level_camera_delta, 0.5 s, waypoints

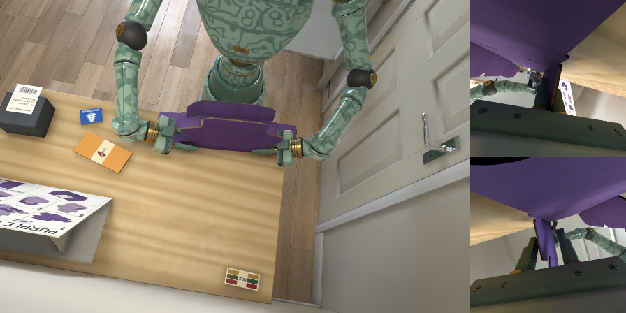R -23 906 419, 94 34 -3, 6 -8 100, 36. L 189 915 406, -91 42 8, -4 9 -99, 3. Base. Camera 948, 12 92 38, 99 -13 0

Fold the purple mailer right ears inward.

R411460513445479516500 L500500501500500500498 B500500500
